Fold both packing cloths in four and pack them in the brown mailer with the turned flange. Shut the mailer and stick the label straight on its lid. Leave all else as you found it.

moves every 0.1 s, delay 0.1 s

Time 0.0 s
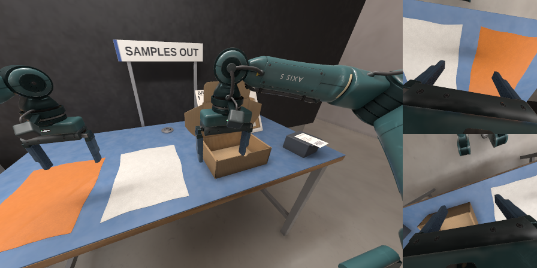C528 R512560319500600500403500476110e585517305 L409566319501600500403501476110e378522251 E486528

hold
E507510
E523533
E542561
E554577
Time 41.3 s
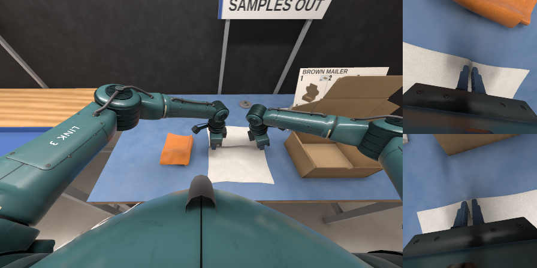C548 R571631338540591500499500400011e602557290 L514631339500600501501499600008e452547307 E500549

hold
L499504500499500500495
hold
hold
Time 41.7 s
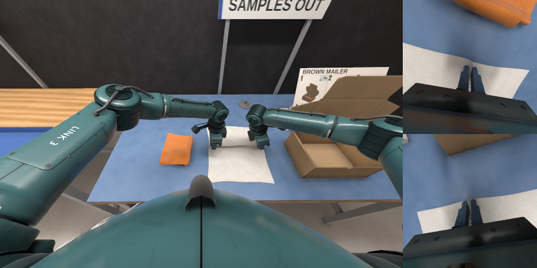C548 R571631338541591500499500400008e602557290 L514631339500600500501500600003e452548307 E500549

L499504501
hold
hold
L499504501500500500490
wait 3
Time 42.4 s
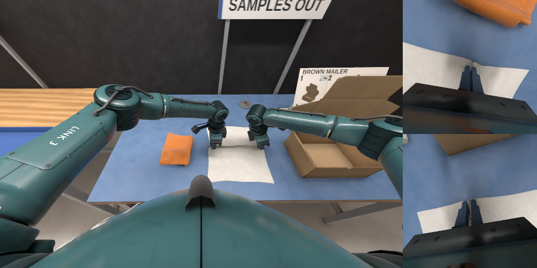C548 R571631338541591500499500400008e602557290 L514631339501600500501500600002e452548307 E500549

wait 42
R499494501 L497492503e497489501
R496480503 L493479505
R493461507501500500495 L490461507
R490450507 L489451506
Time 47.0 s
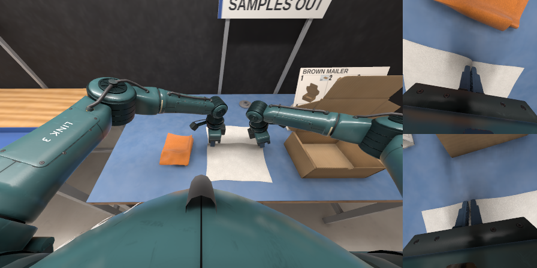C548 R570626338541591500499500400006e602555290 L512625340500600500501500600002e450544307 E500549

R490447510500499500500e496476508 L488447511
R491456511e493479509 L490456511
R495476507e496487505 L495477507
L499494502
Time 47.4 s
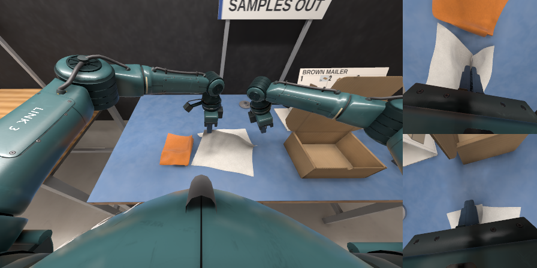C548 R566606342540591501500501400000e601547293 L508606344501600500501500600002e444533308 E500549

hold
hold
R500500500 L500500500
hold
R500500500500500500540
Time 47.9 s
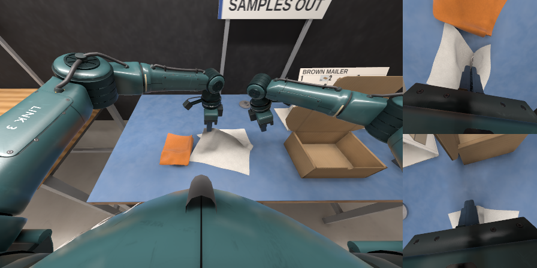C548 R566606342540591500500500400000e600546293 L508606344500600500501500600002e444533308 E500549

R496504499500501502540
R490511497500503505540
R483520495500505508540
R478526494501505509536
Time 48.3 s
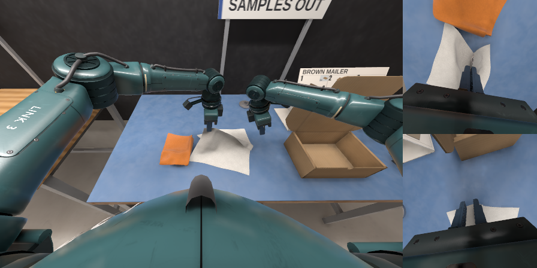C548 R564609342536593499497500400022e600547293 L508606344500600500501500600002e444533308 E500549

R478532494501505509500
R480534495500505508500
R485532496500505508500
R491526498501505509500
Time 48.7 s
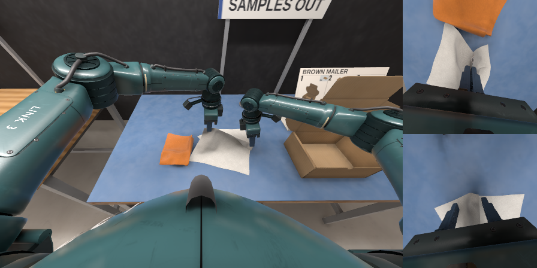C548 R555622339525597497489500401053e598554293 L508606344500600500501500600002e444533308 E500549

R496523499501503507500
R499522500
R499516500
R500508500500500500511
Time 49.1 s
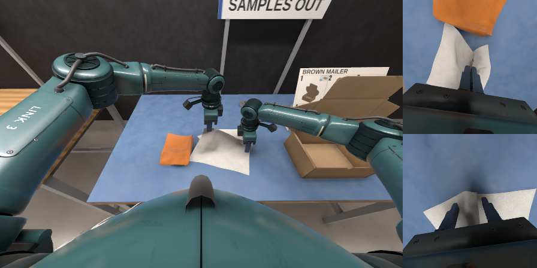C548 R553631339517598497486500401053e598560291 L507606344500600500501500600002e444533308 E500549

hold
hold
hold
R501502499500500500512
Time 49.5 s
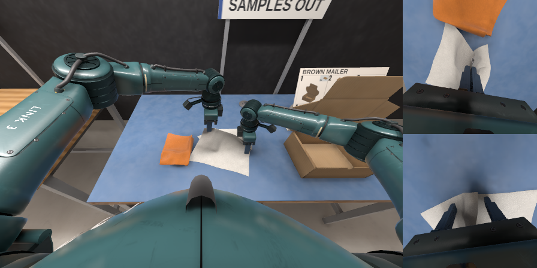C548 R553632339517599497486500401064e598560291 L508606344500600500501500600002e444533308 E500549

hold
R501502500500500499515
hold
R500502499500500500514
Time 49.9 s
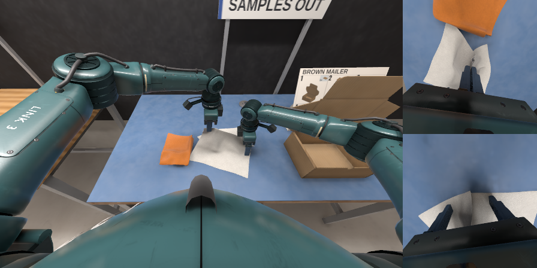C548 R553632339517598497486500401088e598560291 L508606344500600500501500600002e444533308 E500549

hold
R501502499501500500514
hold
hold
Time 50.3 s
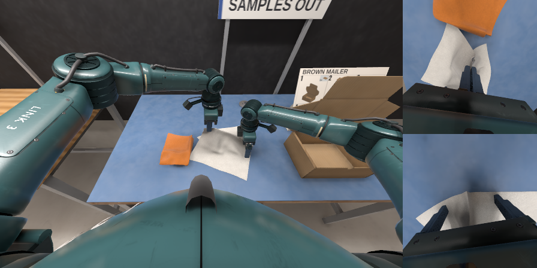C548 R553632339516599497485500401110e598560291 L508606344500600500501500600002e444533308 E500549

R501503500500500499500
hold
R501495499
R501483499501500499460e504489501
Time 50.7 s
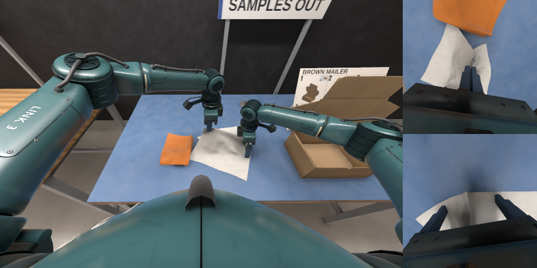C548 R553632339517599497485499401110e598560291 L508606344500600500501500600002e444533308 E500549

R500477501501500500490
R500481502500500500460
R500485502500500500460
R501483504500500500460
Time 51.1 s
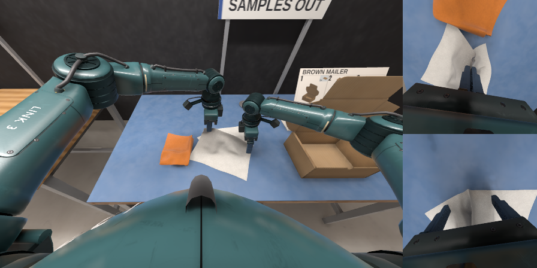C548 R553624339517598497485500401092e599557292 L508606344500600500501500600002e444533308 E500549

R501483504500500500460
R501486503500500500462
R500492502
hold
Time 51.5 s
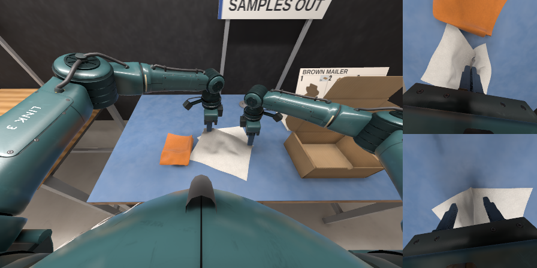C548 R554618340517599498485500401056e599554292 L508606344500600500501500600002e444533308 E500549

hold
R500500500
hold
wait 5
R502511499500500500496
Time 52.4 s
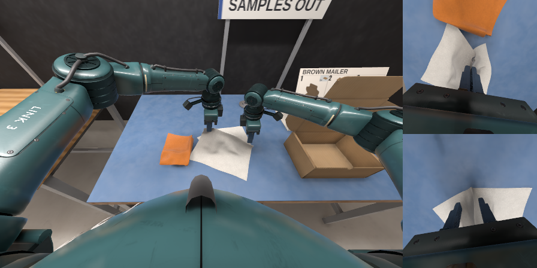C548 R553617341517598498485500401040e599554292 L508606344500600500501500600002e444533308 E500549

R503522499
R504528498500501500500
R503527498
R502523499
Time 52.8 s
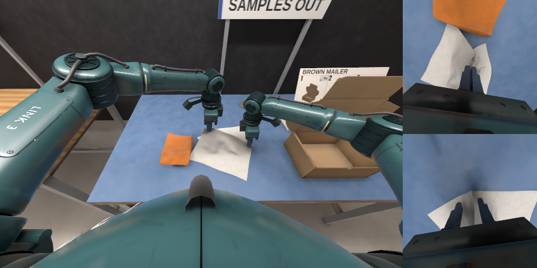C548 R555626340517598497484500401036e599557291 L507606344500600500501500600002e444533308 E500549

R501518500
R500510500
hold
R500502500
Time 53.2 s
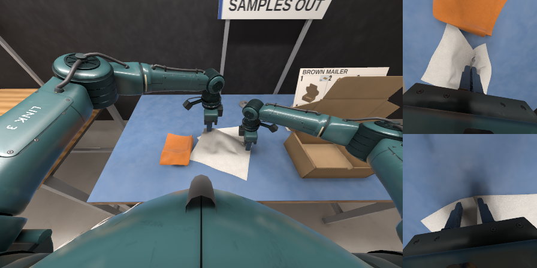C548 R555632340517599498485500401036e598560291 L508606344500600500501500600002e444533308 E500549

R500502500500500500490
hold
hold
hold
R501502500500500499490
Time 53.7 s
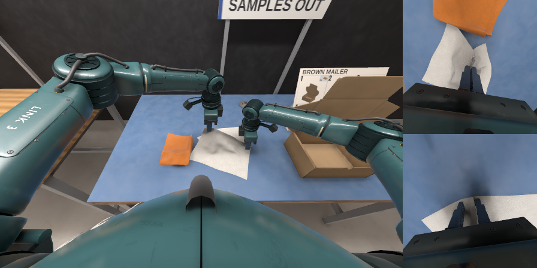C548 R555632340517599497485500401026e598560291 L508606344500600500501500600002e444533308 E500549

R501502500500500499490
hold
hold
R501502500500501500492
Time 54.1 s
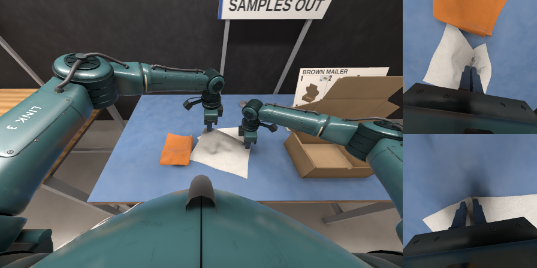C548 R555632340517598497485500401017e598560291 L508606344500600500501500600002e444533308 E500549

hold
R501502500500500500500
hold
R501502500500500500495
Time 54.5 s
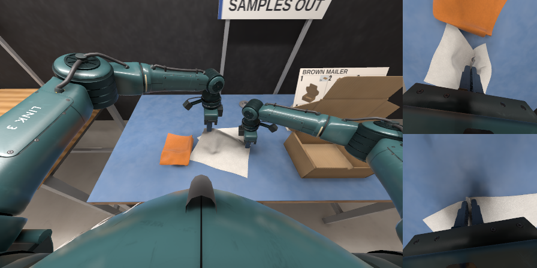C548 R555632340517598497484500401010e598560291 L508606344500600500501500600002e444533308 E500549

R501502500500500500495
hold
hold
hold
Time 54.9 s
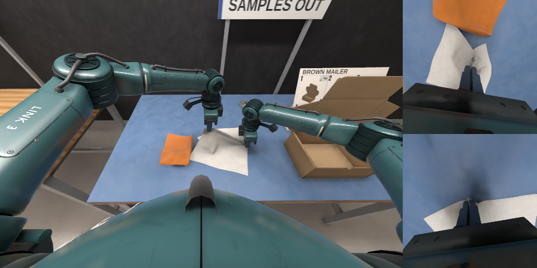C548 R555632340517599498485500401003e598560291 L508606344500600500501500600002e444533308 E500549

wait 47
R501492502500498500500 L493498501
R502480505500495500500 L487496503
R502465509500493499500e502481505 L485493505
R501456511500493499500e501477506 L486492506
R502452514500493500500e500477506 L489491508
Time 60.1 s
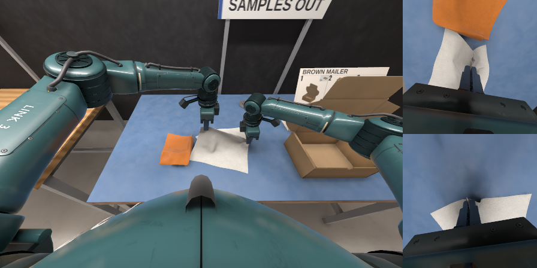C548 R555624342517599498491500400003e599556292 L504604345501600500501500600002e440532308 E500549

R502453516500494500500e498478506 L493490510
R502455520500496499500 L496482516500500501500
R501456524 L498472522
R501456528 L499462527
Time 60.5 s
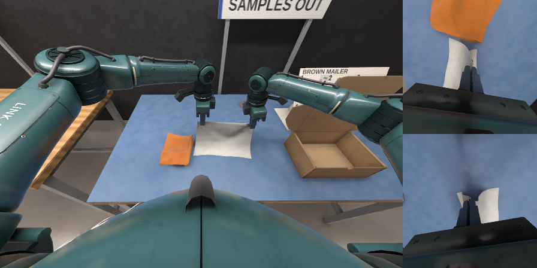C548 R555605349517599500499500400003e598547295 L501599349501600500501500600002e439530308 E500549

R501459527 L499460527
R501473518500500500500 L499473518
R501492506501500500500 L500493504
R502514490505500499500 L500516488e490500500
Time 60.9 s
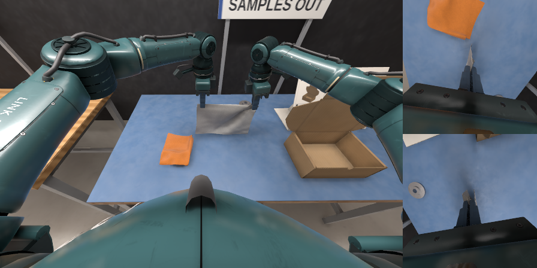C548 R555589359517599500499500400003e591540299 L500585359500600500501500600002e446526307 E500549

R501529477511500499500 L499533474e480504501
R501537468513501500500 L499541465
R501536465514501500500 L499541462
R501536464514501500500 L499540462
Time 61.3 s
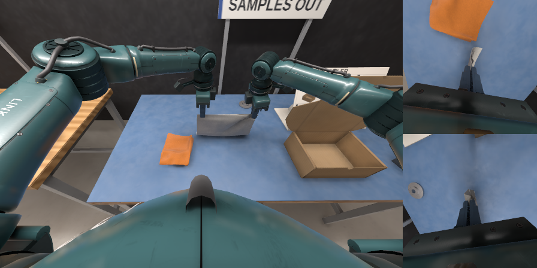C548 R555598351518598512500512401003e600545293 L501595351500600500501500600002e440528308 E500549

R501536463513500500500 L499540461
R501536463513500500500e521514477 L499539461e490510501
R501535464513500500500 L499539461e494511500
R501535464513501500500 L499539460e496512500
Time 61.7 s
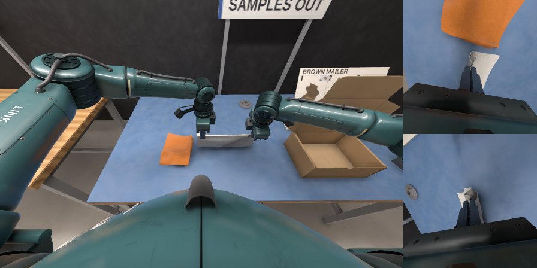C548 R555612336518593531500531405003e611551283 L501611335500600500501500600002e434533308 E500549

R501535465512501500500 L499539461e500514501
R500531469508500500500 L499533467
R500523476503500500521 L499524475500500500522
R500514486 L499514485
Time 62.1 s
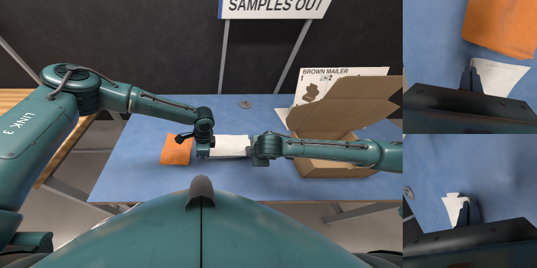C548 R555625323518587546500546411003e615558276 L500626320500600500501500600002e434538308 E500549

R500506494
hold
R500500499
hold
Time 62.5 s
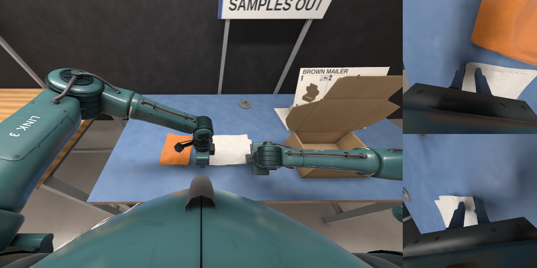C548 R555629319518587546500547412024e615560275 L500630317500600500501500600024e434540308 E500549

R499498498500500500506 L500499500500500500511
R497487493 L500489500
R495474489499498500513 L500477500500498500516
R494464495495489500500 L502473500500489500500
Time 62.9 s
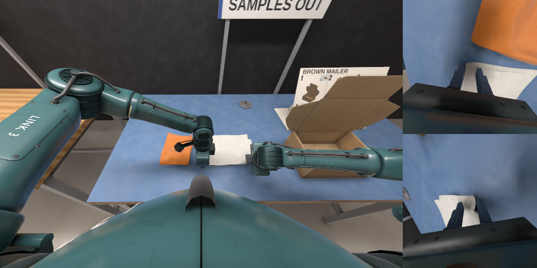C548 R555627318518587546500547412030e615560274 L500628316500600500501500600033e433539308 E500549

R494464506490479500500 L504477500500479500500
R494471522488473500500 L508482500501474499500e504489500
R494480533487471500500 L512484500501473499500e507488500
R492488538487471500500 L516488500501473499500
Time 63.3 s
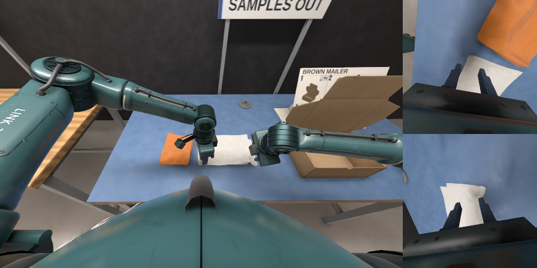C548 R553613320507592538522536409040e618551274 L502618317500600501476499597040e433533308 E500549

R492493540488472500500 L519491501501473499500
R492496540488472500500 L521495500500473499500
R493497540488472500500 L521498500500473499500
R493498540487471500500 L521500500501473499500
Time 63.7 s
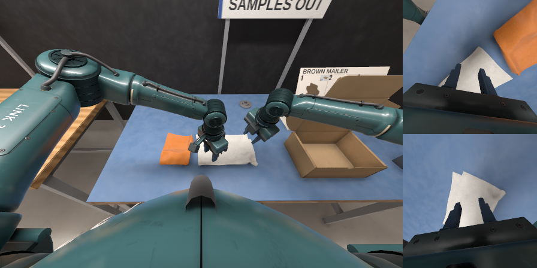C548 R550609336495598520557519420040e613546282 L509614317501600502441499580040e439531308 E500549

R492498539488471500500 L521501500501473499500e521498499
R484501533488472500500e454498533 L522501500501473499500e523499498
R476505525488472500500 L522501500501473499500
R468509511488472499500 L521501500501473499500
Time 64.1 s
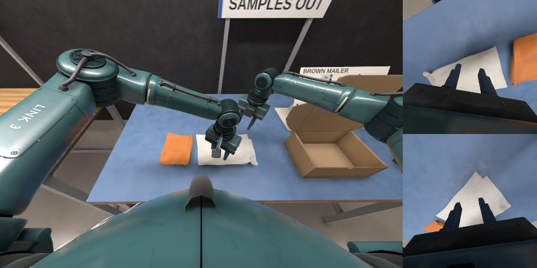C548 R545609352490599497585507447040e597546295 L518614317501600503414499552040e448531308 E500549

R464512496488472499500 L520501500501473499500
R469511488488472500500 L517500500501473499500
R478509488489474500500 L513501499501475499500
R488505493493483500500 L507501500501484499500e509497498
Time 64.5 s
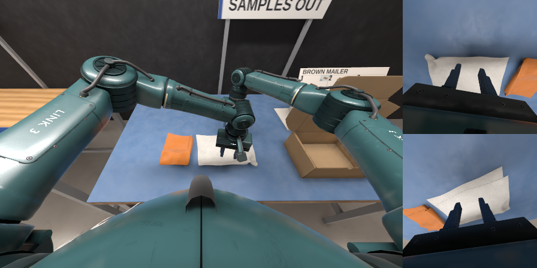C548 R532613353495597476599501484040e576549304 L527615316500600505401499515040e456534307 E500549

Le504496499
hold
hold
R499515501500499499500 L500513503500500500500
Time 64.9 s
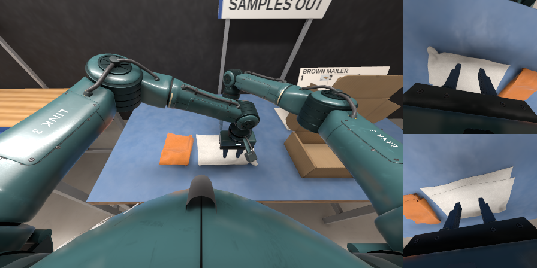C548 R528613351499595469600500499040e569550306 L528614316500600505400500500040e458533306 E500549

R497529501 L499526507500499500500
R496537500500498500500e485515499 L499533509500498500500
R497534501 L499530508500498500500
R498527500 L500525504
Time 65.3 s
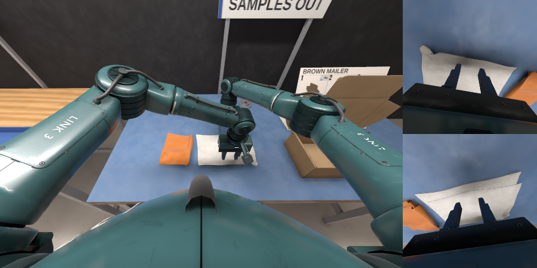C548 R528623351500595469600500501040e565554305 L528623319500600505400500499040e459539306 E500549

R499520500 L500519502
R500510500 L500510501
R500504500
hold
